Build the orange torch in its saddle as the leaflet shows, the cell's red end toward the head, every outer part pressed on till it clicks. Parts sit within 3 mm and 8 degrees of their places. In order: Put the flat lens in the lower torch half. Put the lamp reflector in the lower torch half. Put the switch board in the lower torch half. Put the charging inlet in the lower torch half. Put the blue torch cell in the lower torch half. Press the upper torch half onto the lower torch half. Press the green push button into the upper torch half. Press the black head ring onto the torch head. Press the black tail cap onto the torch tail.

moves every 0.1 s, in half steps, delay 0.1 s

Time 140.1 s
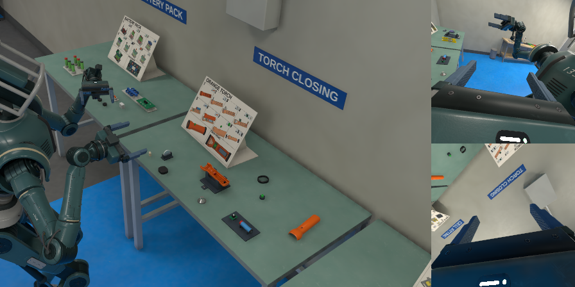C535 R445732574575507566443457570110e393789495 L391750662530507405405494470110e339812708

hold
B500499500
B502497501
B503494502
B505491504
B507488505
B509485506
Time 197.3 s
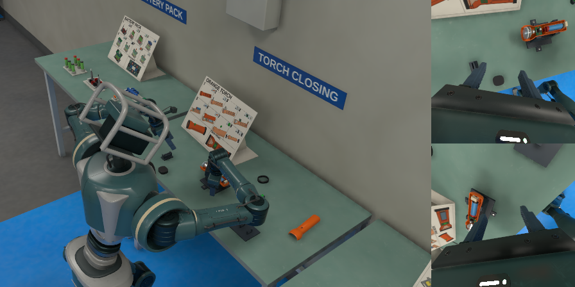C535 R516818612500595532478531408072e546767526 L468803669545588510523500403070e369764655

R488504451496472477500
R491504452496470477500
R491504452494470478500
R490504450492472479500e505476488
R488504451491472477500e504478491
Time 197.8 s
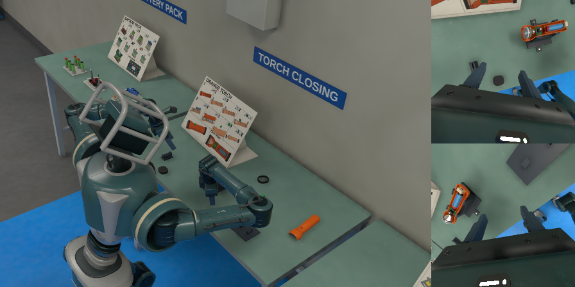C535 R513819599512595530510529405072e549764520 L468803669545588510523500403070e369764655

R489502453491472477500e504484491
R490504450491472477500e502484492
R490504450490472478500
R490504450490472478500
R491504452490472478500
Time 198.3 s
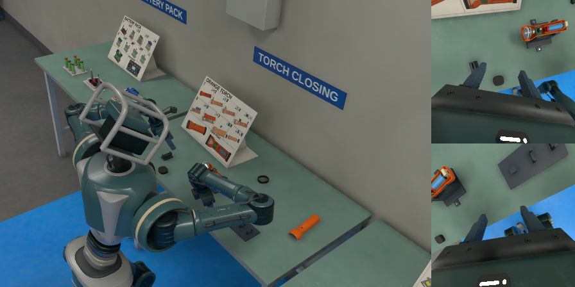C535 R510819586524593527538517409072e549759518 L468803669545588510523500403070e369764655

R489506453488474479500
R490504459487478482500
R494502469490484487500
R497502479495488491500
R498502489
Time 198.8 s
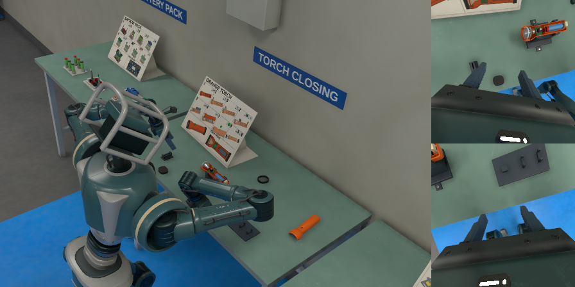C535 R508820576533591525557501418072e549755519 L468803669545588510523500403070e369764655

hold
hold
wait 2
B501499496
B504495485
B508489469
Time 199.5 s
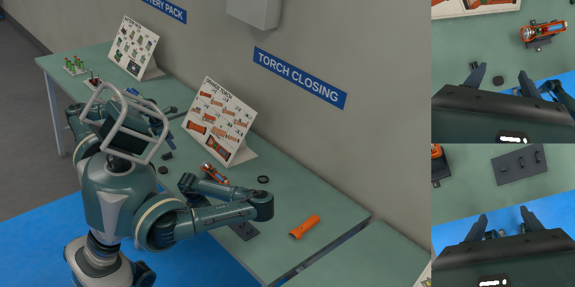C535 R509821575534591525558500418072e549755518 L469803668546588510522500403070e370764655

B513482454
B516477441
R502500499 B518474433
B519473428
B519473428
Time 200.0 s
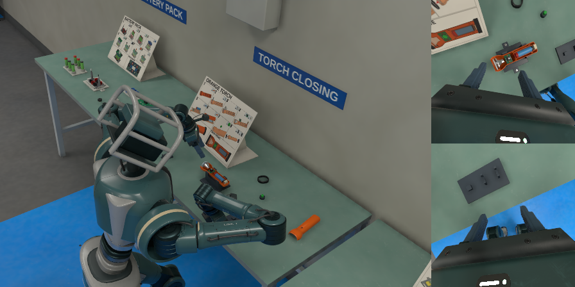C535 R528821554538591518541500409072e556755494 L507803654547588501503500400070e402764660

B518474432
B516477440
B513482452
B509488467
B504494483
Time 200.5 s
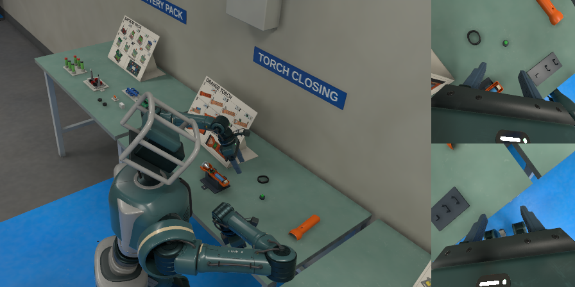C535 R543821529541591510522501402072e558755461 L543803631546589492483500402070e447764658

L498500501
hold
hold
hold
hold
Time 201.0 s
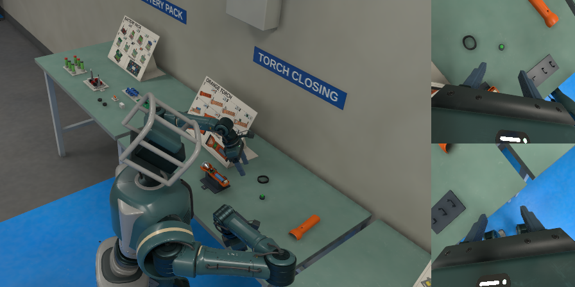C535 R544821526541591508519501402072e558755457 L547803628546588490480500402070e452764657

hold
L513504490500494500500
L529508478499488503500
L550512462500478504500
L564516451500472504500
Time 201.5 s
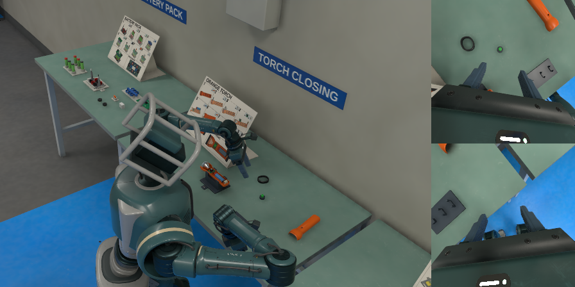C535 R544820526541591508519500402072e558755457 L551805625545589493486499401070e456766656

L574520441500466504500
L578520439500464504500
L579522438500464504500
L582522438499464503500
L581524437501462502500
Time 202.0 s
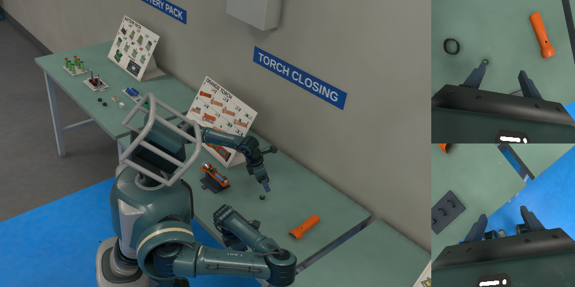C535 R544820526541591508519500402072e558755457 L571810609541591506516499401070e485775649

L581524437503462501500
L581526437502464499500
L580528439502464499500
L581530441502464496500
L580532439502464496500
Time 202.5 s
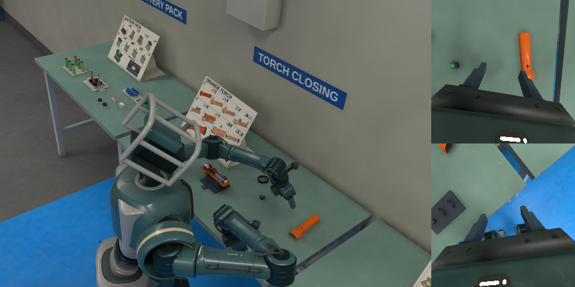C535 R544821526541591508519500402072e558755457 L592817593535591520548500412070e511779628

L576534444502466496500
L567534452502470496500
L549532469502478496500
L529528486501488497500
L514516496
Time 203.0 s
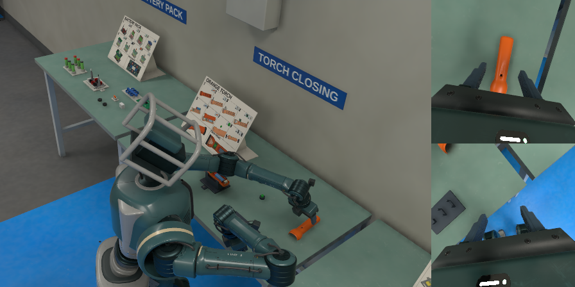C535 R544821526541591508519500402072e558755457 L609826581531590531569501428070e526779602

L504508500499498498500
hold
hold
hold
L499514503
L500528504500498500500
